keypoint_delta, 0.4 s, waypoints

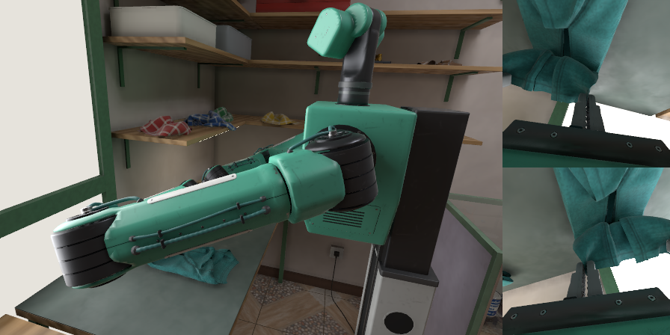R -222 469 922, -61 78 12, -33 -11 -94, 5. L -264 467 787, -54 79 29, -32 12 -94, 2. Base. Camera 1387, 1 28 96, 100 -5 0

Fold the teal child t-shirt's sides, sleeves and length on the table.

R501498499502501505499500496 L503499499500498504497499495 B427504500
